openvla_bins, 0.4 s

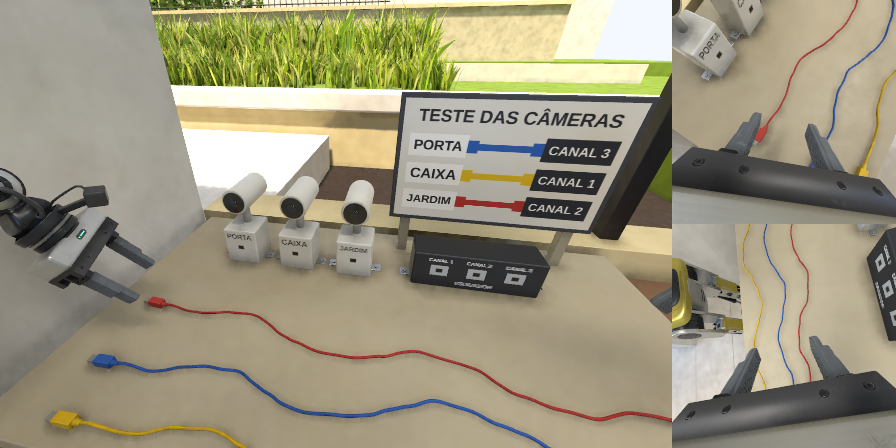R 365 105 290, -52 73 46, 13 -46 88, 69. L -335 91 491, 49 61 62, 13 65 -75, 62. Base. Camera 443, 0 -86 -50

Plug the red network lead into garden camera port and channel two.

157 155 145 120 159 88 141 123 135 144 124 110 184 130 128 128 128
